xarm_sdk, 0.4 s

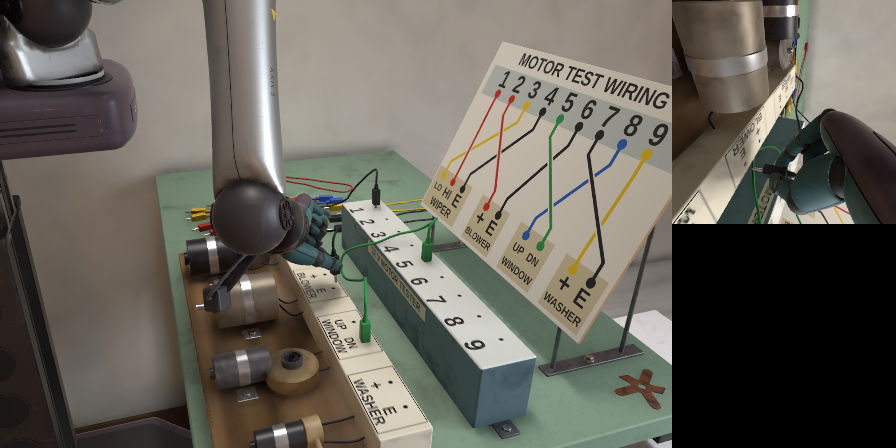R 377 -261 98, 76 12 -64, -15 99 0, 0, tips 16 38 123, 16 58 124, 7 46 62, -10 44 56, -22 42 51. Base. Camera 148 -930 489, 30 85 -43, 94 -33 0
arm.set_servo_cartesian([377.1, -260.6, 97.7, 179.7, 50.1, -171.4])
arm.set_gripper_position(0)
arm.move_thumb(15.8, 37.8, 123.0)
arm.move_index(16.3, 58.1, 124.2)
arm.move_middle(6.6, 45.5, 62.2)
arm.move_ring(-9.9, 43.7, 55.5)
arm.move_little(-22.3, 41.8, 51.0)
base.move(0.0, 0.0, 0.0)

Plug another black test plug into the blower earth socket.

arm.set_servo_cartesian([376.4, -260.2, 96.5, 180.0, 50.0, -171.3])
arm.move_thumb(19.8, 52.7, 116.9)
arm.move_index(18.2, 42.1, 118.2)
arm.move_middle(6.6, 45.5, 62.5)
arm.move_ring(-10.0, 43.8, 55.2)
arm.move_little(-21.4, 42.0, 50.8)
base.move(-0.1, -0.1, 0.0)
